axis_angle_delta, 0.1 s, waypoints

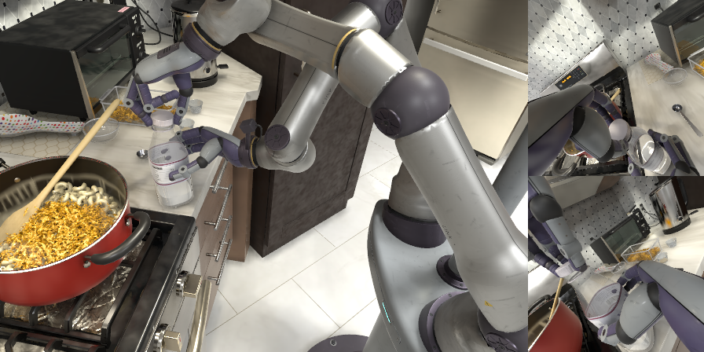R 593 -100 95, 87 35 -35, 38 -93 0, 62, tips 17 8 137, 26 87 138, 5 87 138, -15 87 134. L 599 -93 204, 9 3 -100, -99 -14 -9, 33, tips 16 -25 137, 25 -76 138, 6 -74 137, -11 -28 71. Camera 432 522 579, -3 -77 -64, -100 0 6

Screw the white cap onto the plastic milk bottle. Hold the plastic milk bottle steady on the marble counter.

right position: 0.0 0.0 0.0; rotation: 0.01 0.07 -1.00 0.5; gripper: 4.7; thumb: 0.0 1.3 -0.1; index: 0.1 -0.6 -0.1; middle: -0.1 -0.6 -0.1; ring: -0.1 -0.1 -0.1
left position: -0.1 0.0 0.0; gripper: 2.0; thumb: 0.1 -2.3 -0.6; index: -0.1 1.2 -0.3; middle: 0.0 1.0 -0.4; ring: 0.0 0.0 0.0
